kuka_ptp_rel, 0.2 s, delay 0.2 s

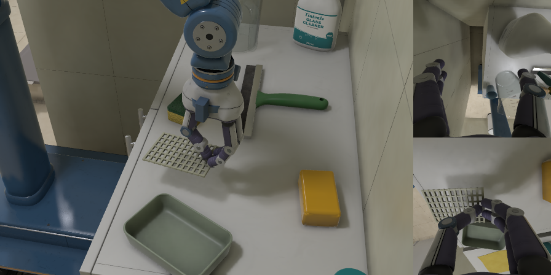R joints 129 29 91 -29 -37 15, 544 -390 80, -1 0 -100, 97 -25 -1, 0, tips 0 -8 145, 12 6 146, -12 6 146. L joints 125 0 67 0 -57 90, 659 225 180, 0 0 -100, 0 -100 0, 126, tips 0 75 145, 12 -74 147, -12 -74 147. Torso joints 745. Camera 637 -953 615, -13 74 -66, 98 18 0

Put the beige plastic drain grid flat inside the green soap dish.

R: PTP_REL {A1 -1.01, A2 4.28, A3 -4.65, A4 -1.26, A5 -1.43, A6 -0.28}
R: GRIP(0.3)
L: PTP_REL {A1 -0.07, A2 -0.10, A3 -0.12, A4 0.02, A5 -0.07, A6 0.07}
